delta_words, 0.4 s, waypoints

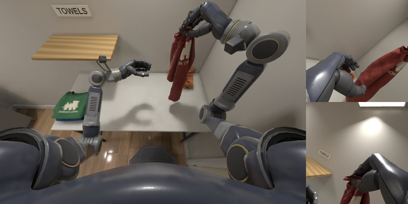R 109 183 401, -61 61 51, -27 -76 59, 0, tips 14 37 125, 21 50 126, 4 49 126, -13 47 122, -27 49 109. L -28 365 399, 98 15 -14, -15 0 -99, 50, tips 15 -14 125, 21 -79 126, 4 -80 125, -13 -80 122, -27 -82 109. Base. Head 0 60. Camera 694, 0 87 50, 100 0 0

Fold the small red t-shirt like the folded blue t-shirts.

R left 12 up 1 ccw 13t504530487i499483492m501491495r500500500l500500500 L left 9 up 15 near 2 cw 2 tipright 1 open 1t500501500i500500500m500500500r500500500l500500500 B500500500 E500499
